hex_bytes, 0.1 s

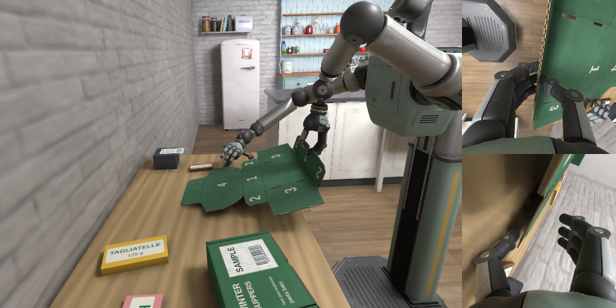R -42 488 1232, -43 28 -86, 26 -88 -41, 66, tips 0 -43 145, 23 41 146, 0 41 146, -23 41 146. L 290 370 1040, -14 99 -1, -99 -14 -5, 0, tips 0 8 144, 23 -6 146, 0 -6 147, -23 -8 145. Base. Camera 541, -1 34 94, 100 3 0

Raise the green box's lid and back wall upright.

83284A8967B98767C87B98008008008008008008008008008008008007FB8008268068067DDFFF80080D80D800800800800800800800800800800800800
